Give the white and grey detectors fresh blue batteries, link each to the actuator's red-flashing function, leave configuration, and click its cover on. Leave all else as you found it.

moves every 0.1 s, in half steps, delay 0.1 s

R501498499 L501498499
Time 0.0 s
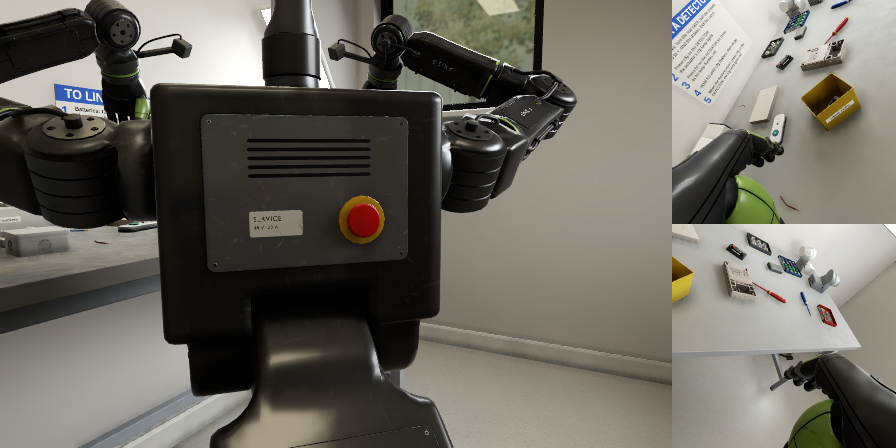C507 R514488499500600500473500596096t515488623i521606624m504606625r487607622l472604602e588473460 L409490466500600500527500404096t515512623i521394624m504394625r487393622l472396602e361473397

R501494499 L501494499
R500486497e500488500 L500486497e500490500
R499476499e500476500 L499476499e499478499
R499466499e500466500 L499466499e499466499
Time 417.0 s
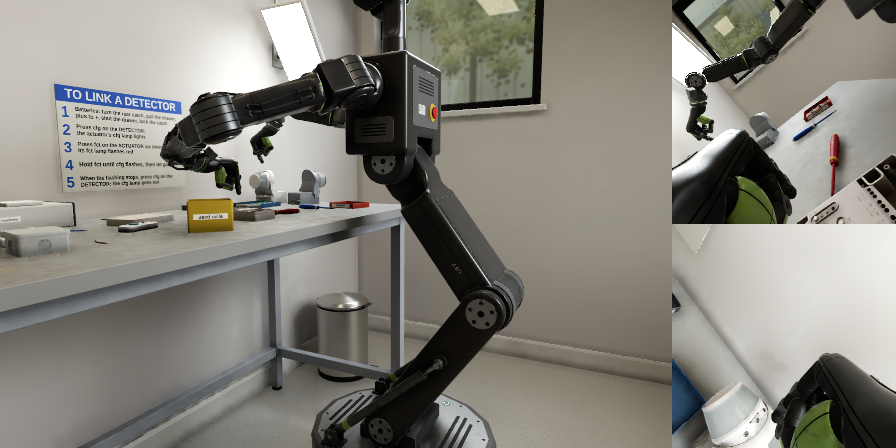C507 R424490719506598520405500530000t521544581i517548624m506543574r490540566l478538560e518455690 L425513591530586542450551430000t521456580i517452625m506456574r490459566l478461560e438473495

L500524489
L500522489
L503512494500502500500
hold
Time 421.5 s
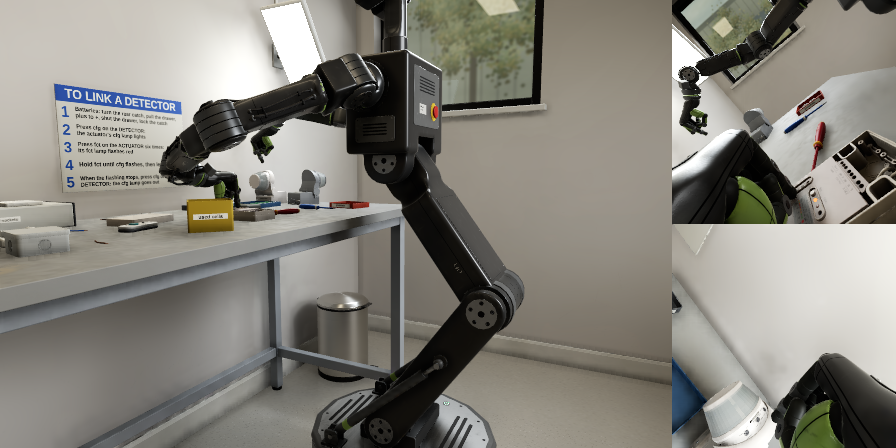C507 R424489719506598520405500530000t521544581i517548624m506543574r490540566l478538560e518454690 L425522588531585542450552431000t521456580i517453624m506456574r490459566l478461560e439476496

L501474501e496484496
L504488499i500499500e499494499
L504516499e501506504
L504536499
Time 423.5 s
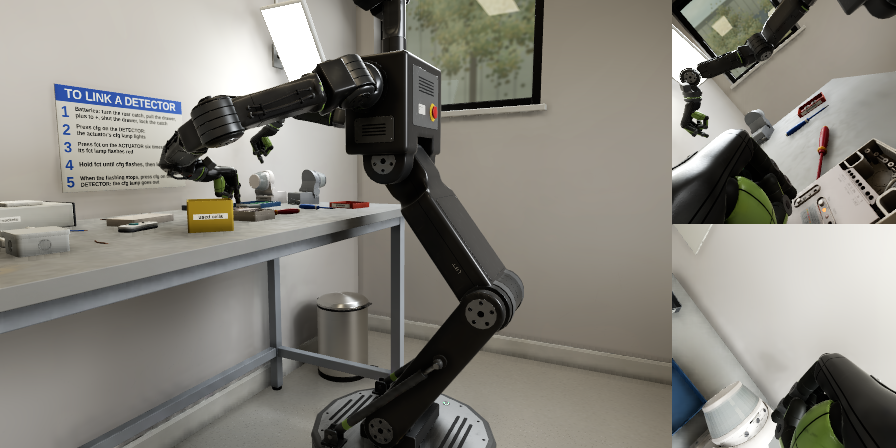C507 R424490719506598520405500530000t521544581i517548624m506543574r490540566l478538560e518454690 L425519589531586541449552431000t521456580i517453624m506456574r490459566l478461560e438474495

L503540500500498500500
L501530499
hold
hold
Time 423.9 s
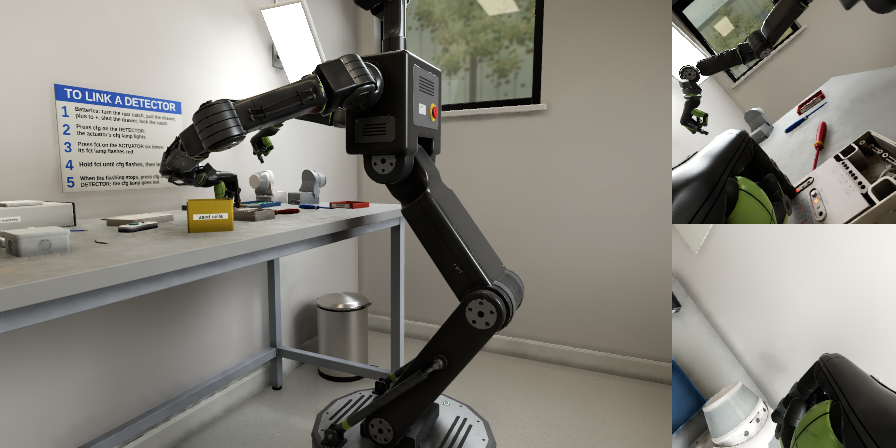C507 R424489719506598520405500530000t521544581i517548624m506543574r490540566l478538560e518454690 L425523589531585543450552431000t521456580i517451625m506456574r490459566l478461560e439476496

hold
hold
Li500502499
hold
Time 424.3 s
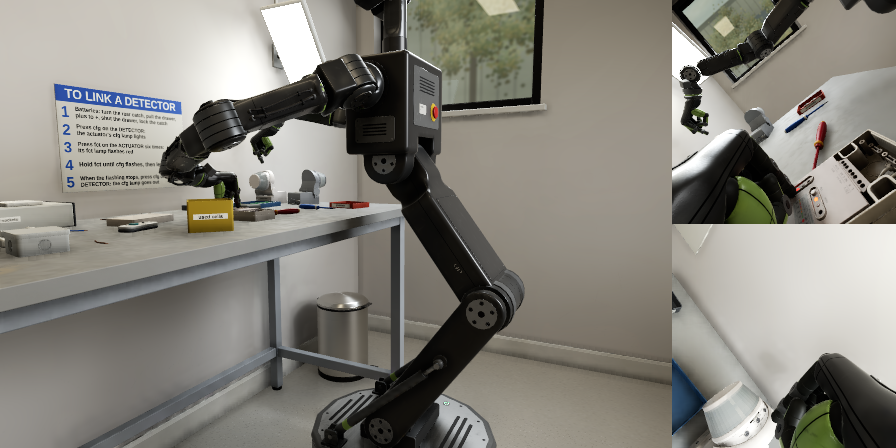C507 R424490719506598520405500530000t521544581i517548624m506543574r490540566l478538560e518455690 L425523589531585543450553431000t521456580i517451625m506456574r490459566l478461560e439476496

hold
Li500500501
hold
Li500501499
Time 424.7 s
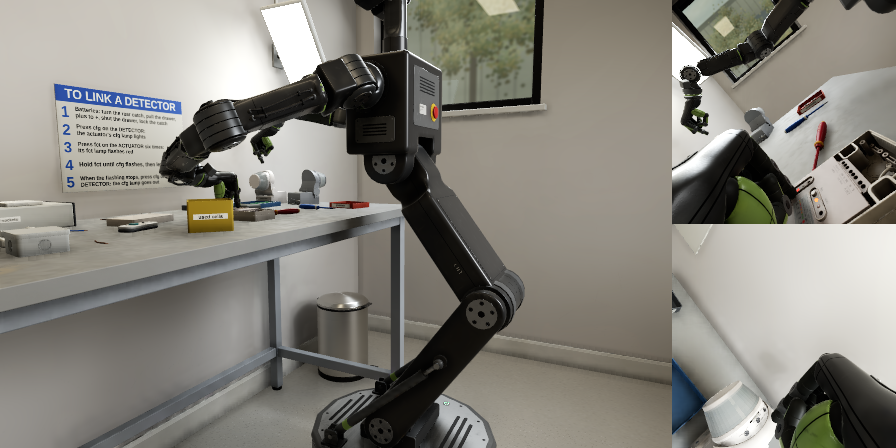C507 R424490719506598520405500530000t521544581i517548624m506543574r490540566l478538560e518455690 L425523589531585543450552431000t521456580i517450625m506456574r490459566l478461560e439477496

Li501504499
Li501505499
hold
hold
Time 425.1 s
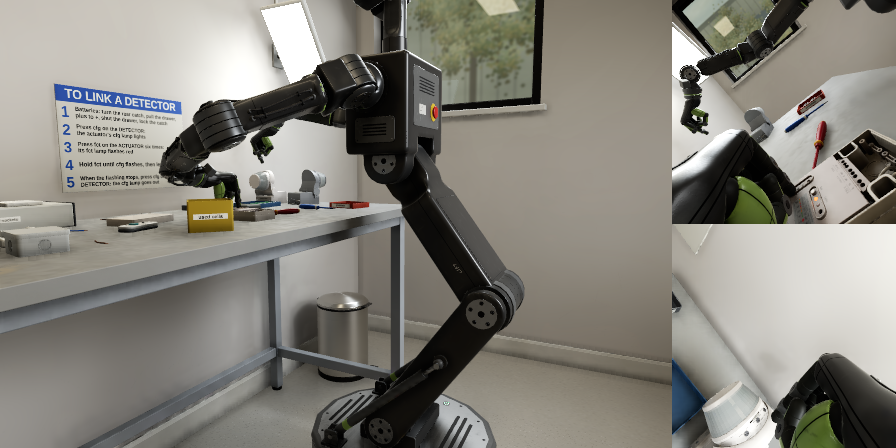C507 R424489719506598520405500530000t521544581i517548624m506543574r490540566l478538560e518454690 L425523589531585543450552431000t521456580i517450625m506456574r490459566l478461560e439477496

Li500506498
L504516499
Li501506498
Li501506498
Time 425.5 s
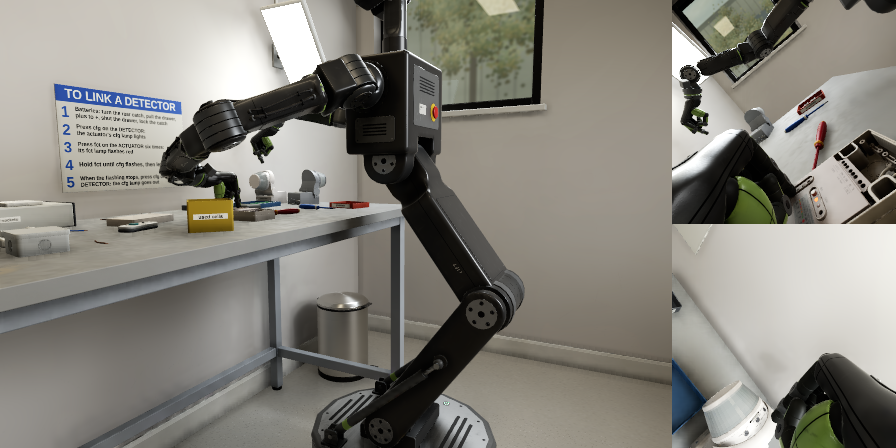C507 R424489719506598520405500530000t521544581i517548624m506543574r490540566l478538560e518454690 L425523589531585543450553431000t521456580i517451625m506456574r490459566l478461560e439477496

hold
Li501506498
Li501506498
hold
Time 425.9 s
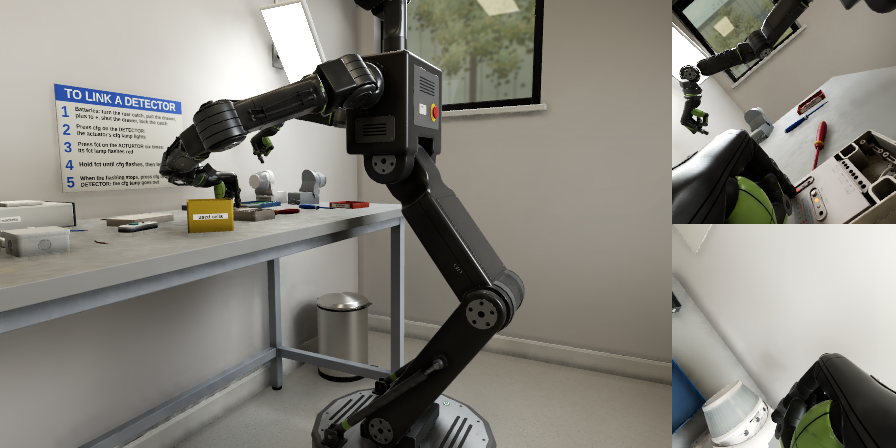C507 R424490719506598520405500530000t521544581i517548624m506543574r490540566l478538560e518454690 L425523589531585543450553431000t521456580i517451625m506456574r490459566l478461560e439477496

Li501507498
hold
hold
hold
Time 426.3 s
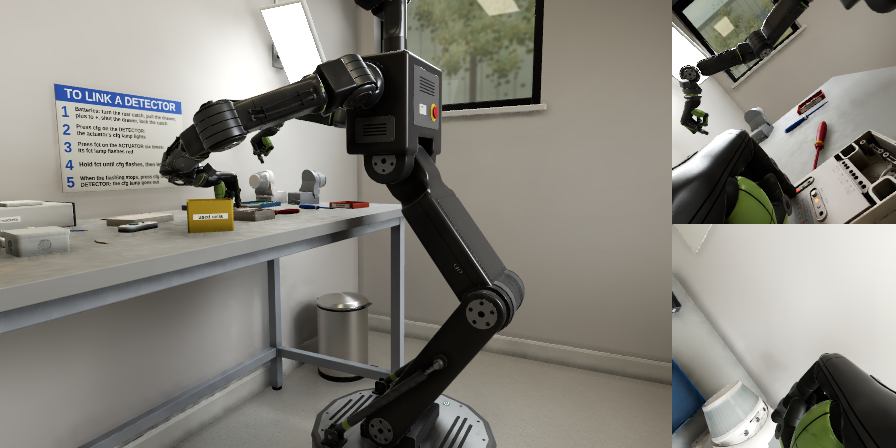C507 R424490719506598520405500530000t521544581i517548624m506543574r490540566l478538560e518454690 L425523589531585543450553431000t521456580i517451625m506456574r490459566l478461560e439477496

L503512497i501507497
L503492497
L503472497e496482493
L501462501i501505498e493480498
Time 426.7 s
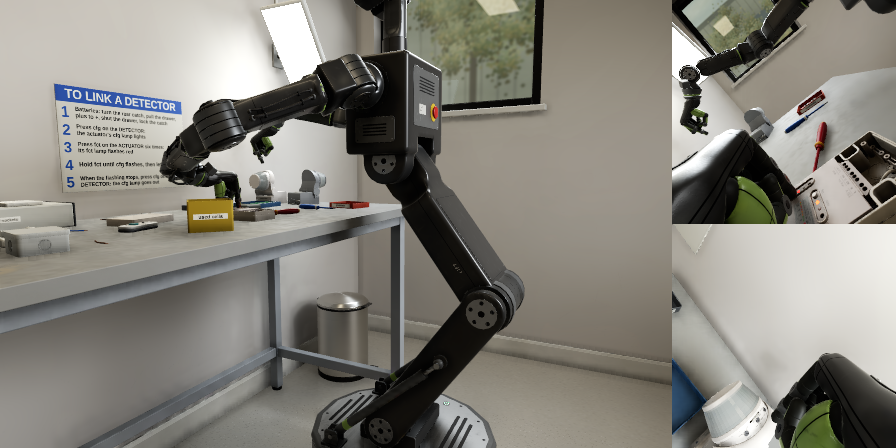C507 R424490719506598520405500530000t521544581i517548624m506543574r490540566l478538560e518455690 L425522589531585542450552431000t521456580i517453624m506456574r490459566l478461560e439476496

L504462507i499497502e493486504
L504466510i499495502
L504472510i499495502
L503482506i500498501
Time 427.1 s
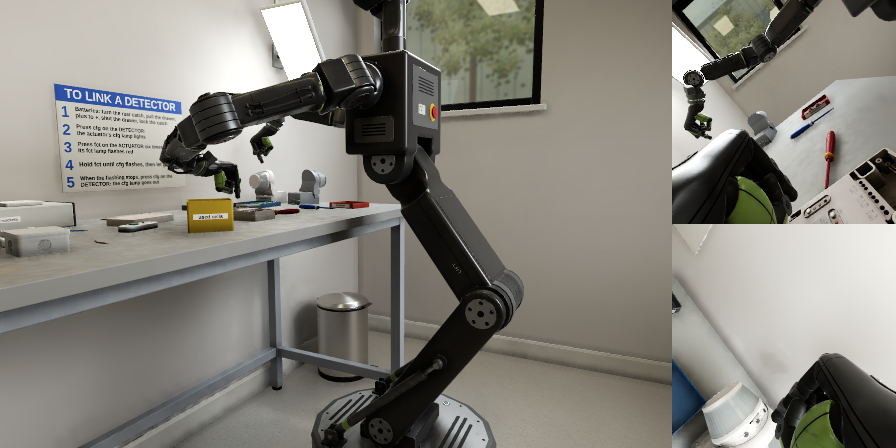C507 R424489719506598520405500530000t521544581i517548624m506543574r490540566l478538560e518454690 L425514591530586542450551430000t521456580i518454624m506456574r490459566l478461560e437472495

hold
hold
hold
hold
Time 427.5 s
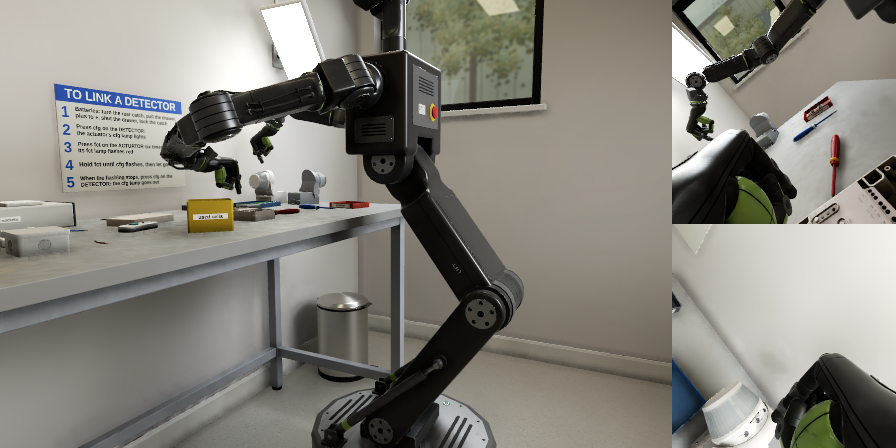C507 R424490719506598520405500530000t521544581i517548624m506543574r490540566l478538560e518454690 L425513591530586542450551430000t521456580i518452624m506456574r490459566l478461560e437472495

hold
hold
hold
hold
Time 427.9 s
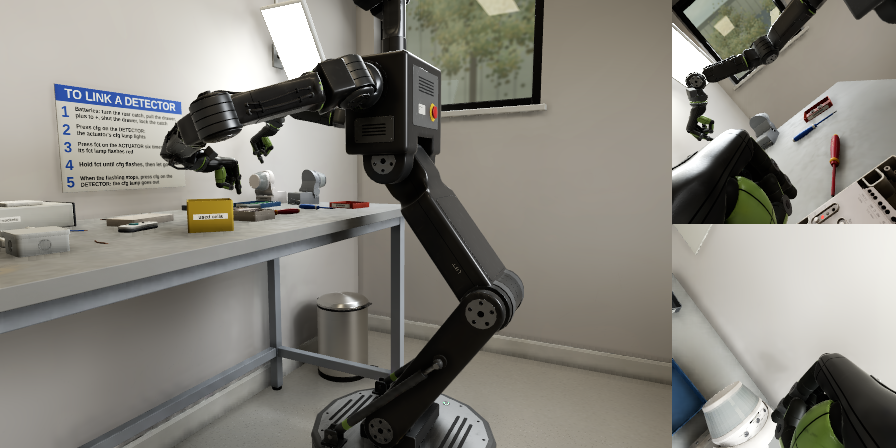C507 R424490719506598520405500530000t521544581i517548624m506543574r490540566l478538560e518454690 L425513591530586542450552430000t521456580i518453624m506456574r490459566l478461560e437472495

hold
hold
hold
hold
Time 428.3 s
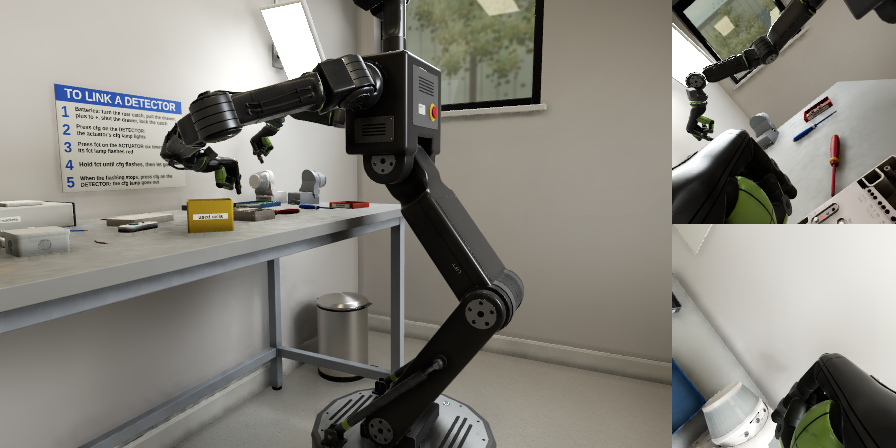C507 R424490719506598520405500530000t521544581i517548624m506543574r490540566l478538560e518454690 L425513591530586542450552430000t521456580i518453624m506456574r490459566l478461560e437472495

hold
hold
hold
hold
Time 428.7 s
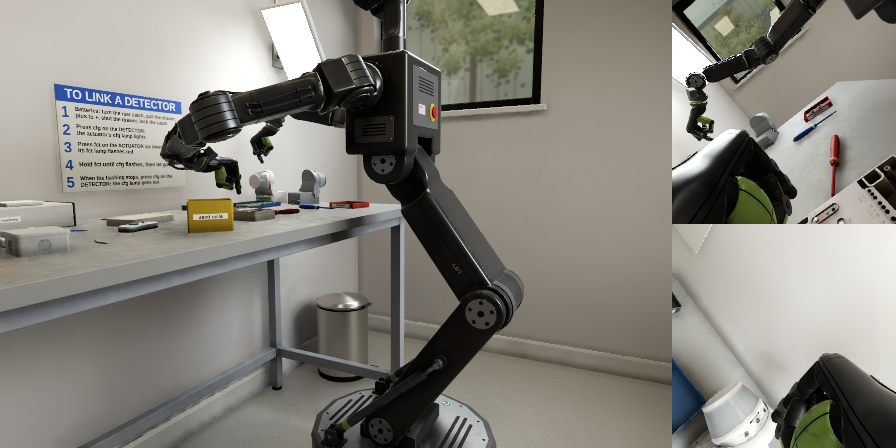C507 R424490719506598520405500530000t521544581i517548624m506543574r490540566l478538560e518454690 L425513591530586542450552430000t521456580i518453624m506456574r490459566l478461560e437472495

R504510493500502500500
R507522487500504500500
R507522490
R506516497500502500500
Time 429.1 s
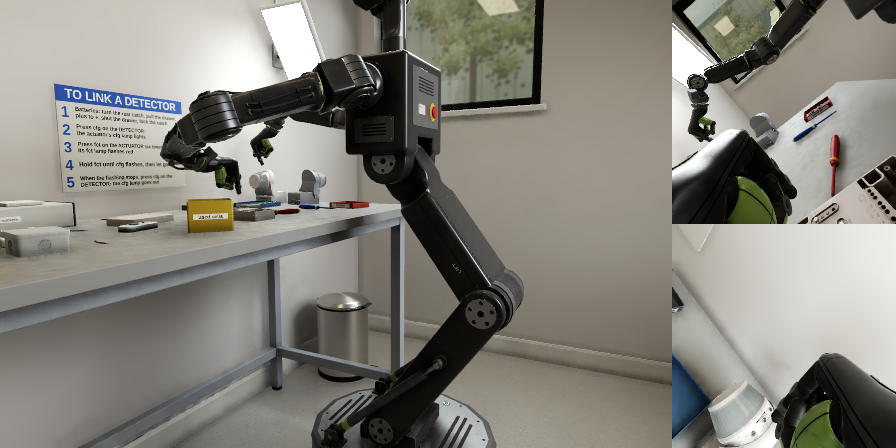C507 R424492717507598520405500531000t521544581i517548624m506543574r490540566l478538560e519456691 L425513591530586542450552430000t521456580i518453624m506456574r490459566l478461560e437472495

R503512503
R501510504
R500510503
R501510501
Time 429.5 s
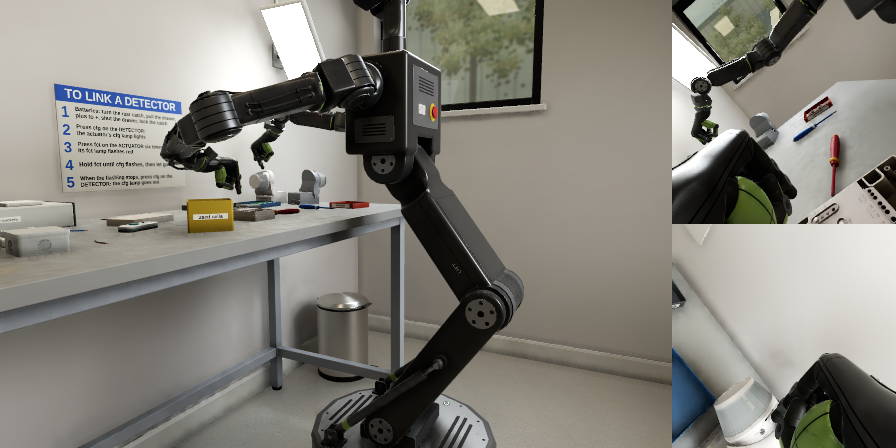C507 R424496718507598519405500532000t521544581i517548624m506543574r490540566l478538560e519458691 L425513591530586542450552430000t521456580i518453624m506456574r490459566l478461560e437472495

R503504500
hold
hold
R503504503
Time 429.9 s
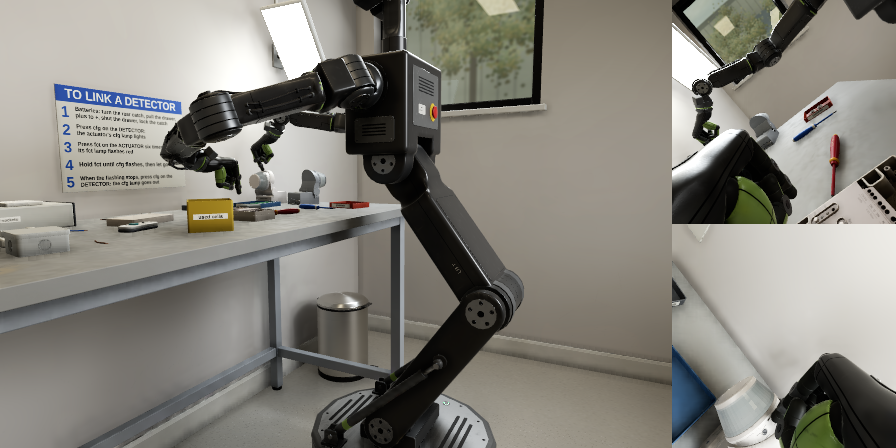C507 R424497718507598519405500532000t521544581i517548624m506543574r490540566l478538560e519458691 L426513591530586542450552430000t521456580i518453624m506456574r490459566l478461560e437472495

R501508504i500501500
hold
Ri499502501 L501498501
Ri499503501
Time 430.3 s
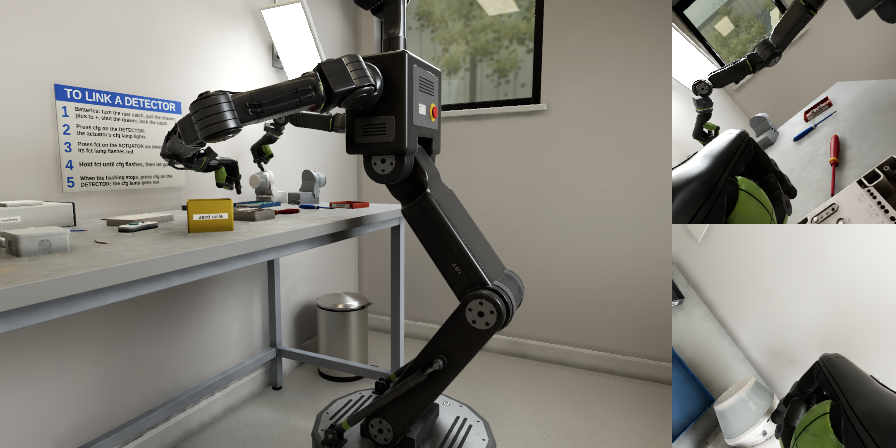C507 R424497718506598520405500532000t521544581i518546624m506543574r490540566l478538560e518458690 L425513591530586542450552430000t521456580i518453624m506456574r490459566l478461560e437472495

hold
Ri499503501
R506508503
Ri499503501
R507510504
R507510507
R510510510
R510508510
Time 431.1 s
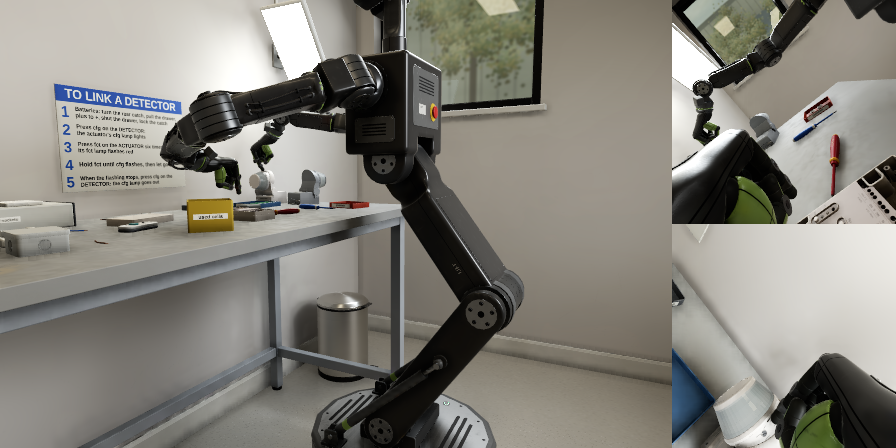C507 R424497719506598520405500532000t521544581i518546624m506543574r490540566l478538560e519459690 L425513591530586542450552430000t521456580i518453624m506456574r490459566l478461560e437472495

R507492504i499504501e500492500
R504476502e494480500
R499458501i500501500
R497454500i500499500
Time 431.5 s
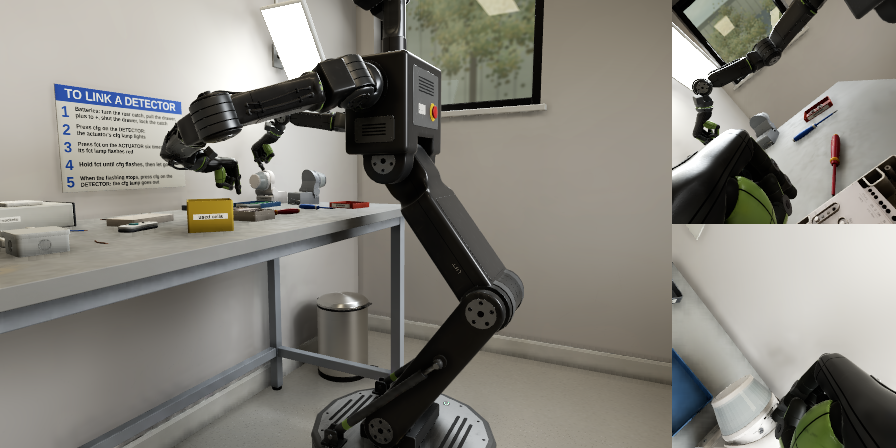C507 R424496720507598519405500532000t521544581i517549625m506543574r490540566l478538560e519457691 L425513591530586542450552430000t521456580i518453624m506456574r490459566l478461560e437472495

R497468497i500499500
Ri500499500
Ri500498500
R503498500i500499500
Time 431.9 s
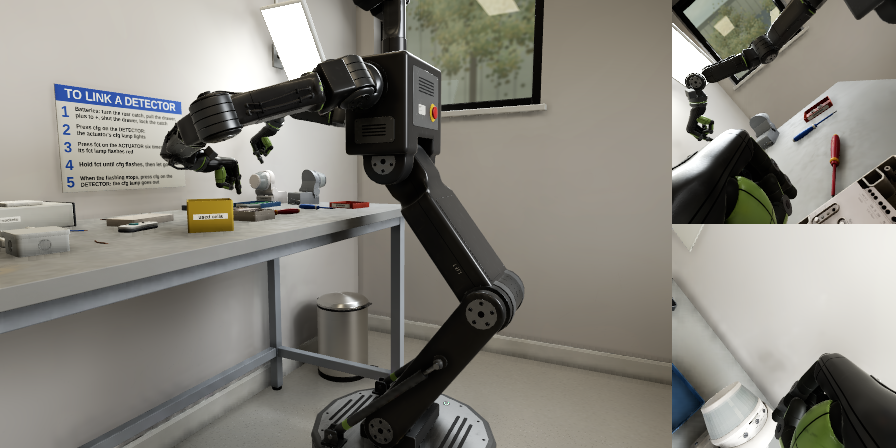C507 R423490720507598519405500532000t521544581i517549625m506543574r490540566l478538560e517454690 L425513591530586542450552430000t521456580i518453624m506456574r490459566l478461560e437472495

R504500499
R509508495
R510520490501502501500
R509522492
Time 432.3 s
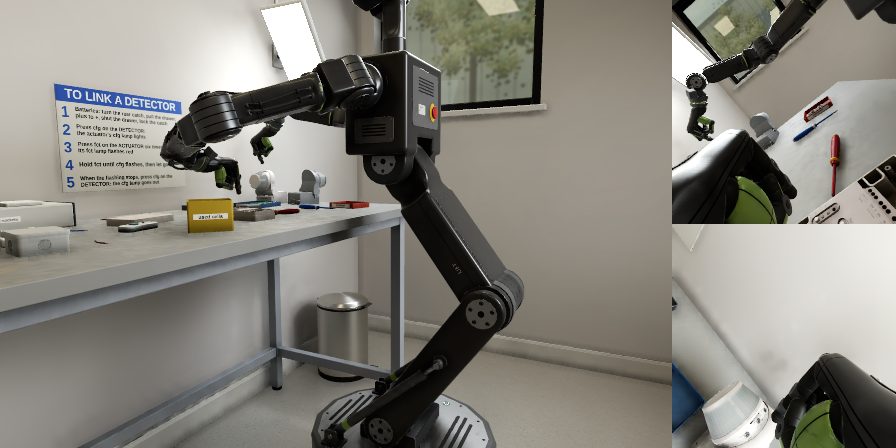C507 R424491719507598520405500532000t521544581i517548624m506543574r490540566l478538560e519455691 L425513591530586542450552430000t521456580i518453624m506456574r490459566l478461560e437472495

R507518496
R504512502
R501510504
R500510503
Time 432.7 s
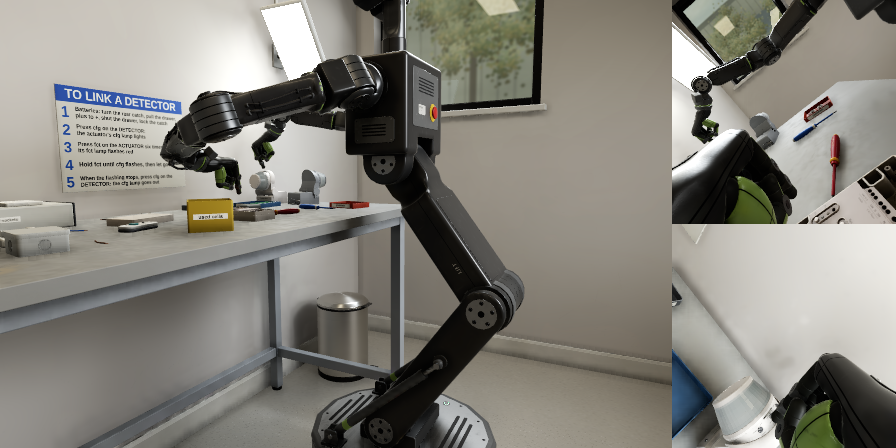C507 R425495719507598520406500533000t521544581i517548624m506543574r490540566l478538560e520457691 L425513591530586542450552430000t521456580i518453624m506456574r490459566l478461560e437472495

R501510501
hold
hold
hold
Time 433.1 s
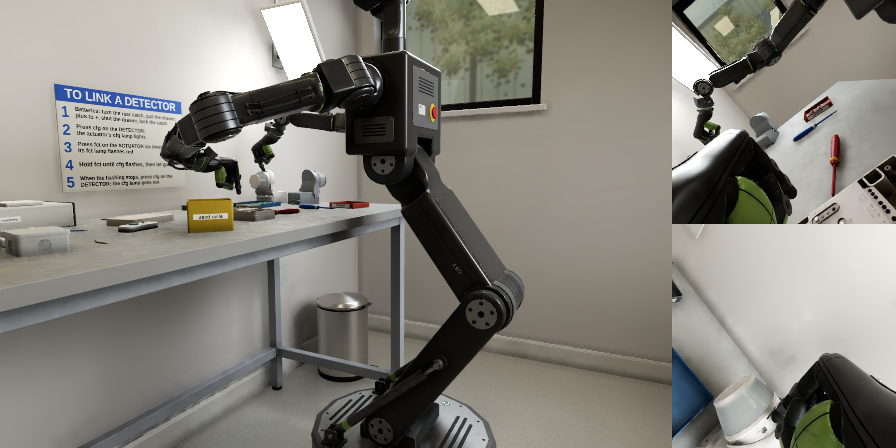C507 R425497719507598520406500533000t521544581i517548624m506543574r490540566l478538560e519458691 L425513591530586542450552430000t521456580i518453624m506456574r490459566l478461560e437472495

R501502501
R501504501
R501504501
hold
R504504502i500502501
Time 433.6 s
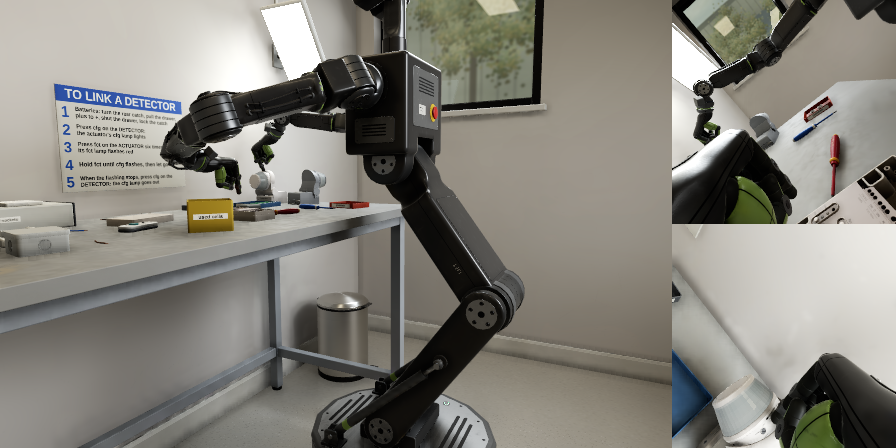C507 R424497719506598520406499533000t521544581i517546624m506543574r490540566l478538560e519458691 L425513591530586542450552430000t521456580i518453624m506456574r490459566l478461560e437472495

hold
Ri499503501
R504508502
R504510502i499504501
R507510504
R507512507
R508512509
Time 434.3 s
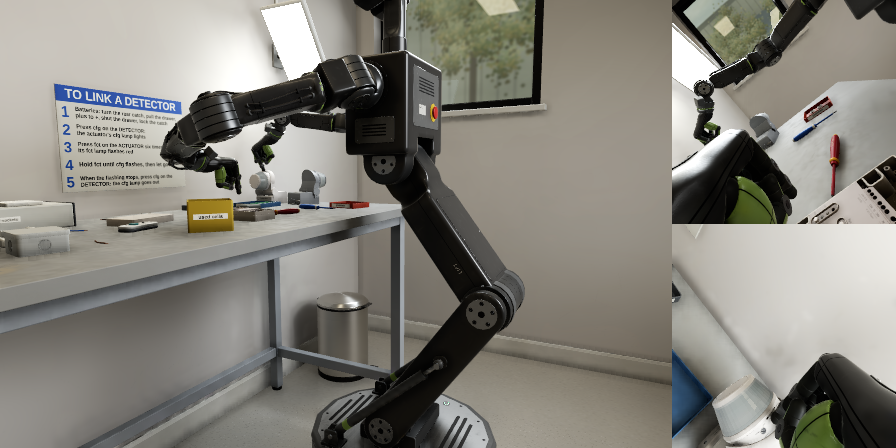C507 R424498719506598520405499533000t521544581i518546624m506543574r490540566l478538560e519458691 L425513591530586542450552430000t521456580i518453624m506456574r490459566l478461560e437472495

R510508507
R508494506
R503476503i499506502
R497458500i499505501
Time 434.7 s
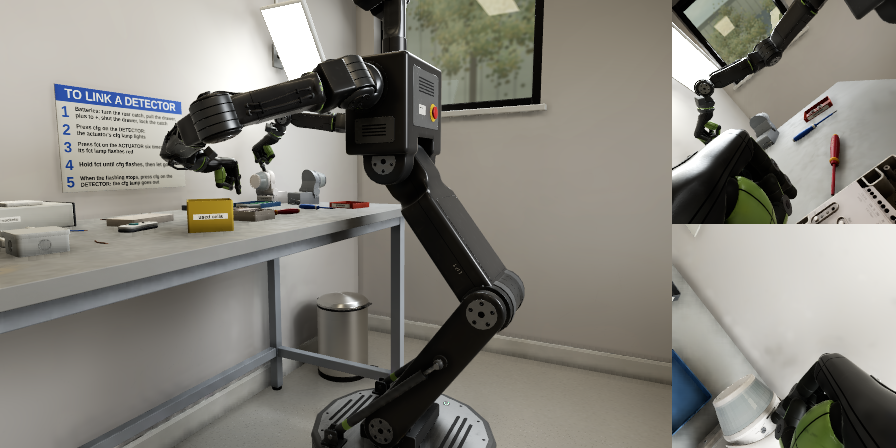C507 R425497721507598520406500533000t521544581i517547624m506543574r490540566l478538560e519457691 L425513591530586542450552430000t521456580i518453624m506456574r490459566l478461560e437472495

R496452496i500501500
R499470496
Ri501496499
hold
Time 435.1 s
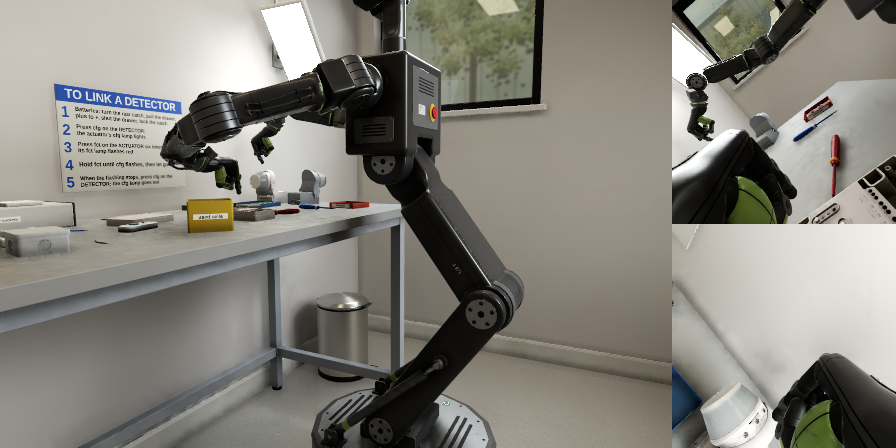C507 R424490720507598520406500533000t521544581i517549625m506543574r490540566l478538560e518454690 L425513591530586542450552430000t521456580i518453624m506456574r490459566l478461560e437472495

hold
R503498500i500501500
R503500497
R506508492
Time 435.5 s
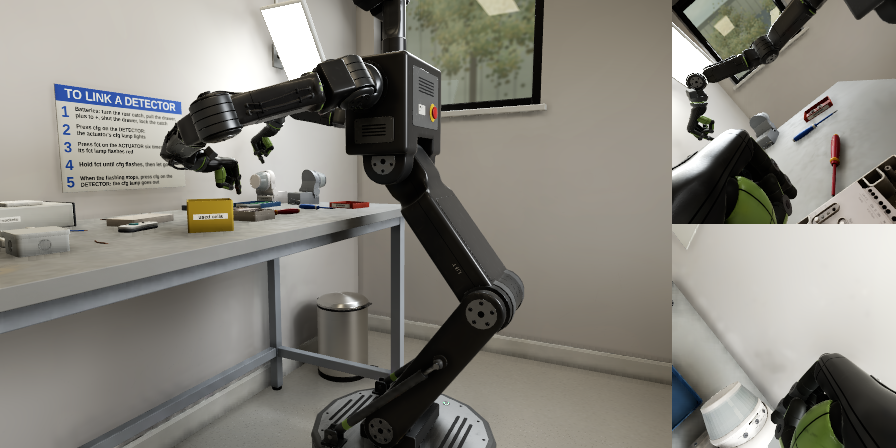C507 R424490720507598520406500533000t521544581i518546624m506543574r490540566l478538560e518454690 L425513591530586542450552430000t521456580i518453624m506456574r490459566l478461560e437472495

R507520487500502500500i500498500
R506522489
R503516494i500499500
R503512500i499502501
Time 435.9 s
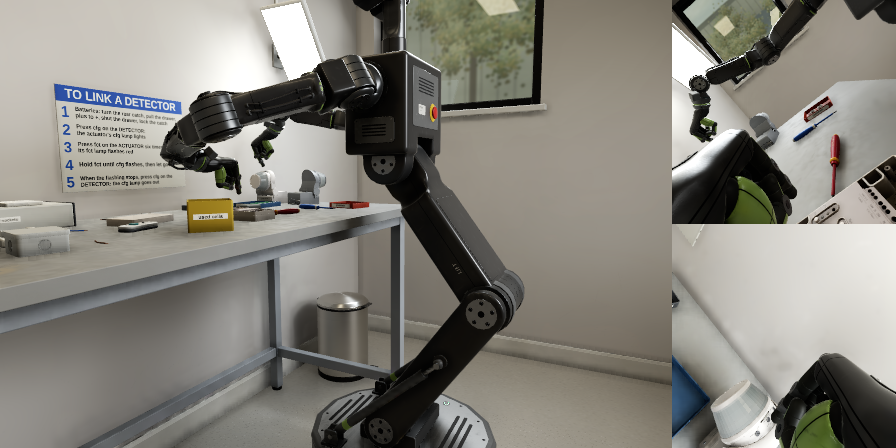C507 R424493718507598520406500534000t521544581i518546624m506543574r490540566l478538560e519456691 L425513591530586542450552430000t521456580i518453624m506456574r490459566l478461560e437472495

R501510504
R501510504i500501500
R503510503
hold
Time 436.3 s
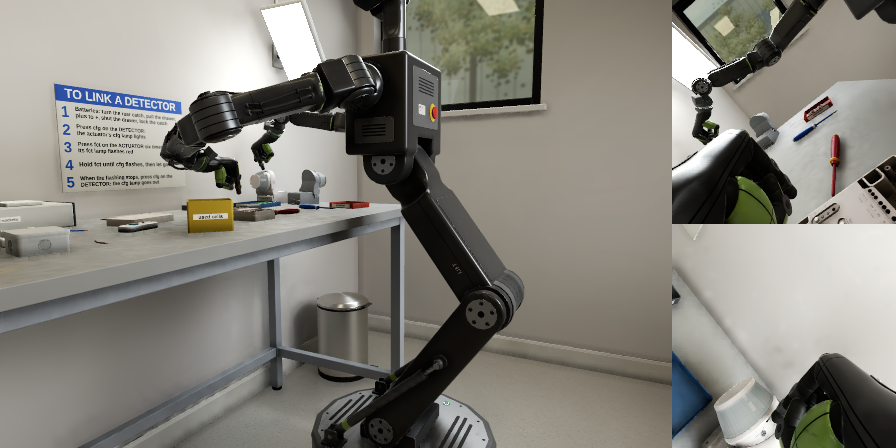C507 R424497719507598520406500534000t521544581i517546624m506543574r490540566l478538560e519458691 L425513591530586542450552430000t521456580i518453624m506456574r490459566l478461560e437472495

hold
hold
R501504501
R503506503
R503506503i499503501
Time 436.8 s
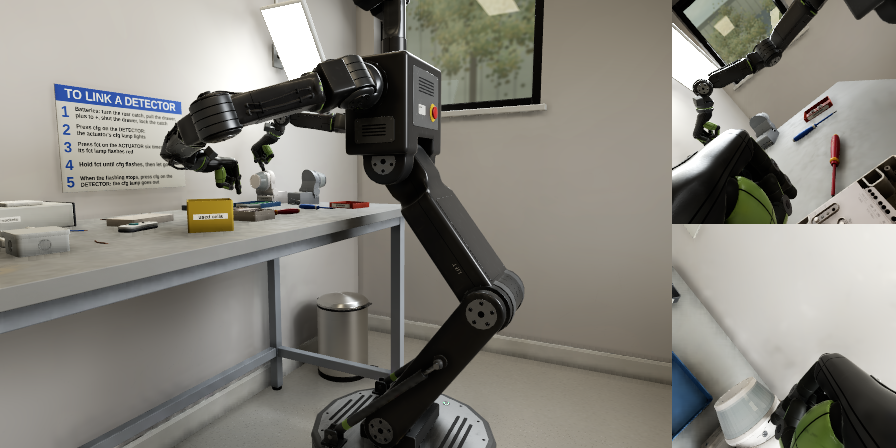C507 R424497719506598520406499534000t521544581i518545623m506543574r490540566l478538560e519458691 L425513591530586542450552430000t521456580i518453624m506456574r490459566l478461560e437472495

hold
Ri499504501
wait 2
R506508503i499505502
R507510504
Ri499506502
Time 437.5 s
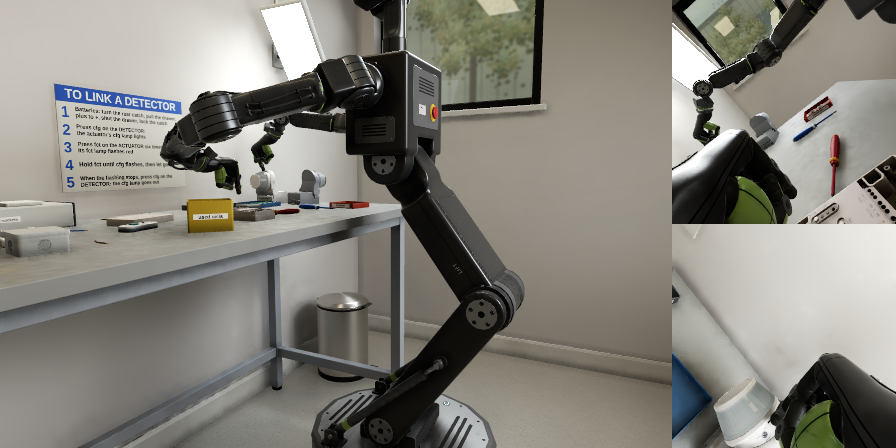C507 R424497719506598520406499533000t521543581i518544623m506543574r490540566l478538560e519458691 L425513591530586542450552430000t521456580i518453624m506456574r490459566l478461560e437472495

R508512509i498507502
R510512510i498508502
R510510510
R507496507i498508502
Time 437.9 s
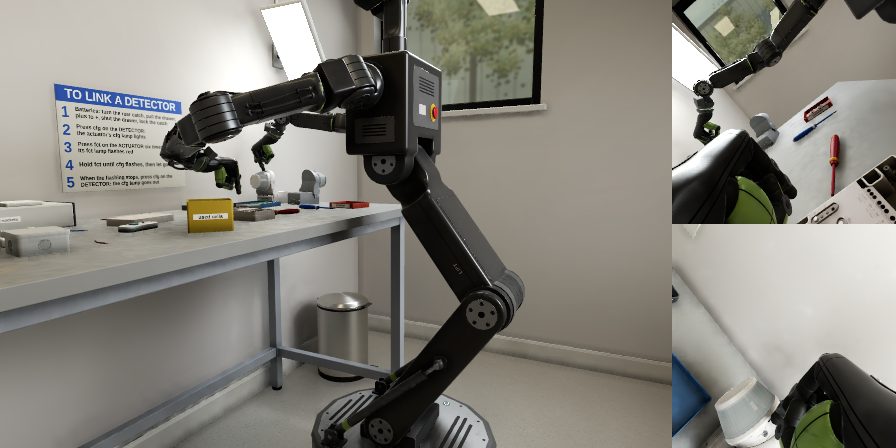C507 R424497720506598520406499533000t521544581i518546624m506543574r490540566l478538560e519459691 L425513591530586542450552430000t521456580i518453624m506456574r490459566l478461560e437472495

R504478504e492478500
R500462503i498508502e492476497
R499454501500500500500i500501500e487480493
R500470500i500499500e487488493
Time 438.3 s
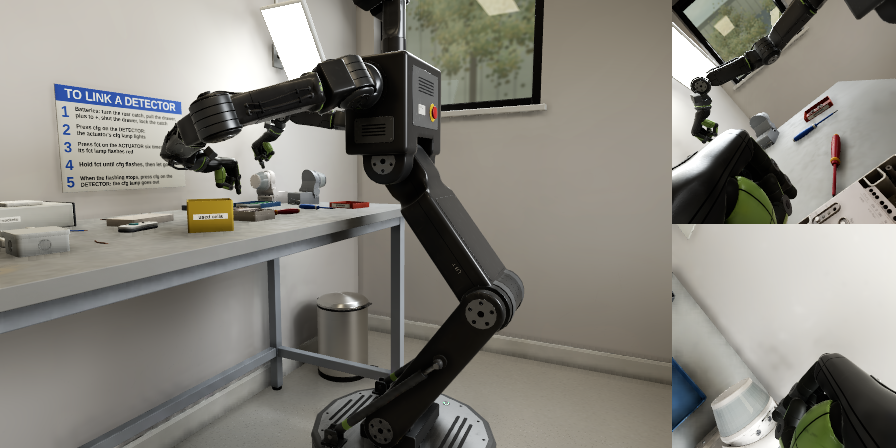C507 R425493721507598520406500534000t521544581i517550625m506543574r490540566l478538560e519455691 L425513592530586542450552430000t521456580i518453624m506456574r490459566l478461560e437472495

R501486499i500498499e493494496
hold
hold
R506510494500504500500
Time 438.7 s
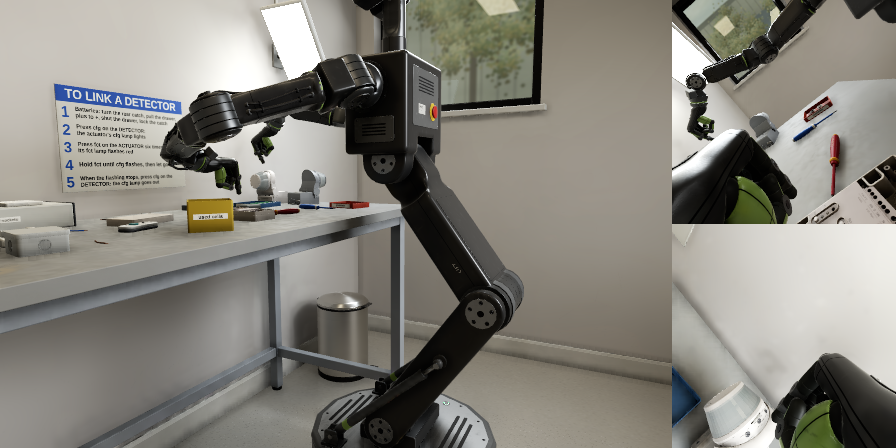C507 R424490721507598520406500534000t521544581i517547624m506543574r490540566l478538560e518454690 L425513591530586542450552430000t521456580i518453624m506456574r490459566l478461560e437472495

R507522490499506501500
R506524492499506501500
R503516497
R503512503
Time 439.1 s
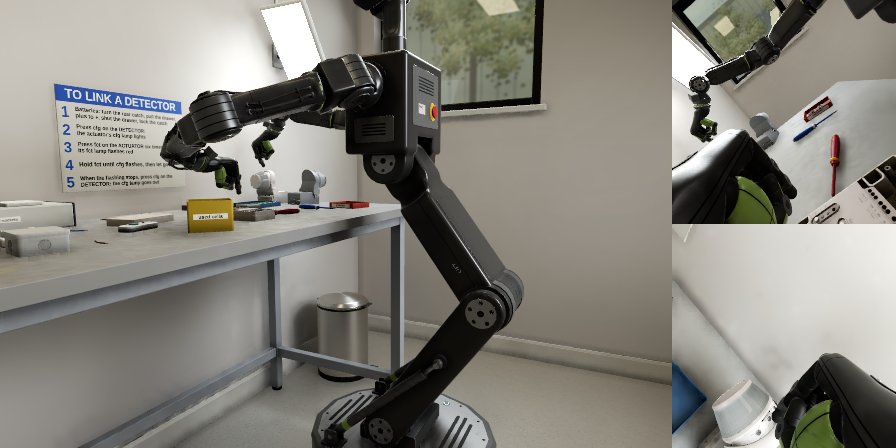C507 R425494720507598519407500537000t521544581i517548624m506543574r490540566l478538560e519456691 L425513591530586542450552430000t521456580i518453624m506456574r490459566l478461560e437472495

R501510504
R501510504
R501508501
R503504500
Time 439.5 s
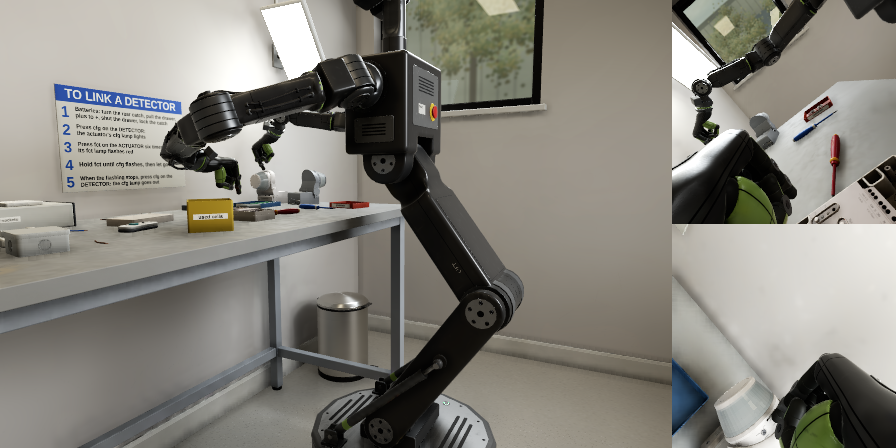C507 R425497721508598519407500537000t521544581i517548624m506543574r490540566l478538560e518457690 L425513591530586542450552430000t521456580i518453624m506456574r490459566l478461560e437472495

Ri499504502
hold
Ri500503501
Ri500501500
R503506500
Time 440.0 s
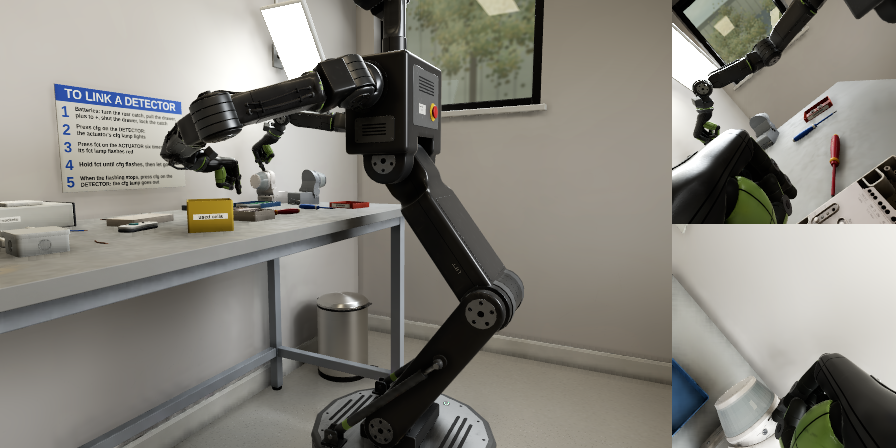C507 R425497721507598519407500537000t521544581i517549625m506543574r490540566l478538560e519458691 L425513591530586542450552430000t521456580i518453624m506456574r490459566l478461560e437472495

R503510500i499503501
R504512502
R507512504i500499500
R508514506i500502501
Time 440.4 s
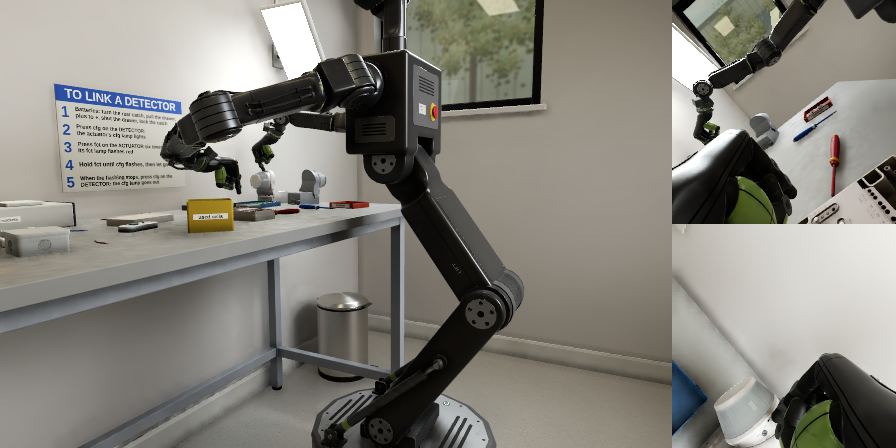C507 R424497721507598519407499537000t521544581i517548624m506543574r490540566l478538560e519458691 L426513591530586542450552430000t521456580i518453624m506456574r490459566l478461560e437472495

R510512507i500501500
R508496506500502497500i500500499
R506480506i500498499
R498460504i500498500
